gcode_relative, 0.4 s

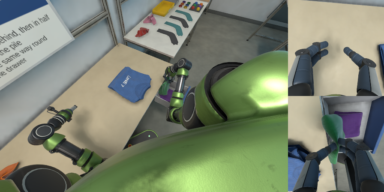R 464 -446 889, 0 0 -100, -82 -57 0, 1, tips 0 -6 144, 12 12 145, -12 13 146. L 484 334 975, 59 16 -79, 40 -91 11, 39, tips 0 28 145, 12 -28 147, -12 -28 146. Base. Head -26 63. Camera 89 -28 1600, 41 -20 -89, -43 -90 0

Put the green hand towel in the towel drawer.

T1 G91 G1 X13.1 Y9.5 Z-20.6 A0.0 B0.0 C0.0 S0.0
T2 G91 G1 X0.0 Y0.0 Z0.0 A0.0 B0.0 C0.0 S39.5
